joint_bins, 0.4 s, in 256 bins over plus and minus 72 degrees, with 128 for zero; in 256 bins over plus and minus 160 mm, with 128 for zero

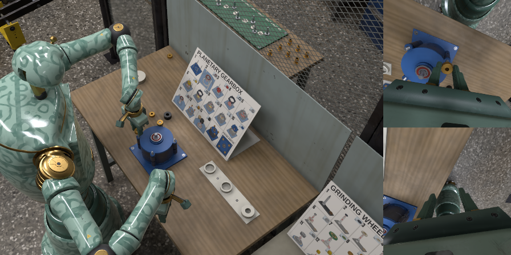R joints 71 76 -68 126 120 -111 -66, 369 -342 173, 1 1 -100, -50 -87 -1, 55. L joints 99 23 -103 121 114 -94 154, 347 52 151, 0 0 -100, -46 89 0, 27. Torso joints 352. Base. Camera 281 -987 1511, 16 58 -80, 96 -28 0

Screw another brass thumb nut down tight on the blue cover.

128 128 128 128 128 128 128 128 124 128 126 127 122 130 127 31 128 128 128 128
